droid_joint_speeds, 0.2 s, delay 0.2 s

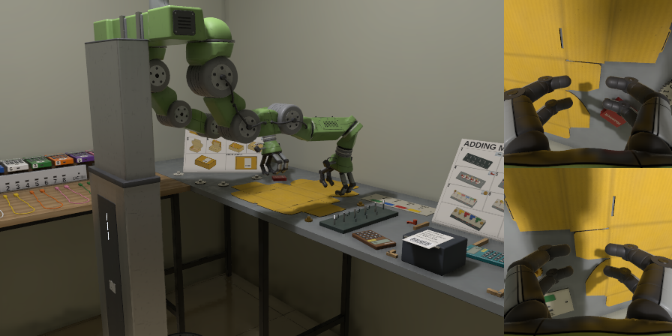R joints 4 31 49 6 48 -106 -61, 644 -170 46, 0 25 -97, 1 97 25, 45, tips 18 -31 131, 18 31 130, -18 31 130, -18 -31 131. L joints 4 35 23 40 57 -122 -50, 646 168 45, 0 -26 -97, 1 97 -26, 45, tips 18 31 131, 18 -30 130, -18 -30 130, -18 30 130. Torso joints 697. Base. Camera -642 -1294 510, 61 77 -22, 78 -62 -1

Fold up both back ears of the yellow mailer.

[-0.01, 0.09, -0.16, -0.14, -0.13, 0.28, -0.17, 0.64, 0.000, 0.000, 0.000, 0.000, 0.000, 0.000, 0.000, 0.000, 0.000, 0.000, 0.000, 0.000, -0.04, 0.04, -0.10, -0.15, -0.18, 0.31, -0.19, 0.64, 0.000, 0.000, 0.000, 0.000, 0.000, 0.000, 0.000, 0.000, 0.000, 0.000, 0.000, 0.000, -0.017, 0.000, 0.000, 0.00]
